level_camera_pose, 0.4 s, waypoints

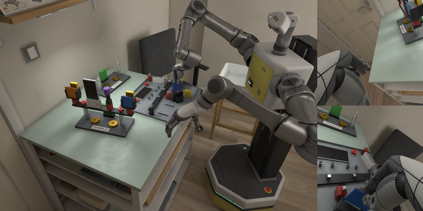R 115 735 1202, -2 100 2, -45 -2 89, 0, tips 17 42 134, 26 56 135, 7 57 135, -11 47 60. L 102 639 675, 0 100 0, 99 0 12, 104, tips 9 10 133, 25 -112 135, 6 -113 135, -11 -113 131. Base. Camera 872, 0 61 79, 100 0 0
R529684550498600502455498589000t500500500i500500500m500500500r500500500 L526660419500600500599500512104t500500500i500500500m500500500r500500500 B500500500

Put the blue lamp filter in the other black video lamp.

R529685551498600503455496589000t501515494i497492497m500493496r500499500
